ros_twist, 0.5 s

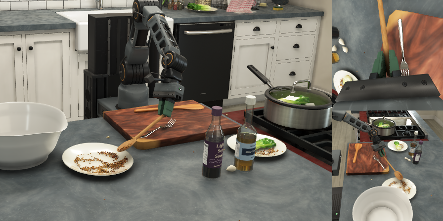R 560 -133 1026, 37 -38 -85, -89 -40 -22, 11. Camera 2032 -1020 1638, -81 49 -33, 50 86 5

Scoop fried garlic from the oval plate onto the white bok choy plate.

twist: {linear: {x: -0.042, y: 0.205, z: 0.031}, angular: {x: -0.09, y: -0.17, z: 0.42}}
gripper: {position: 0.000}
